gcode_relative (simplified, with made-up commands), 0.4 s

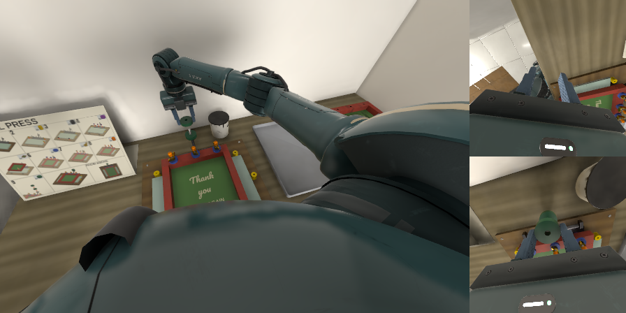R 610 -124 958, 0 -1 -100, -22 -98 1, 47. L 318 351 1036, -1 0 -100, 71 -71 -1, 45. Base. Head -31 53. Camera 93 -38 1364, 52 -31 -80, -51 -86 0

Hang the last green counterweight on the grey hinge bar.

T1 G91 G1 X-4.7 Y0.9 Z-40.2 A0.0 B0.0 C0.0 S37.3
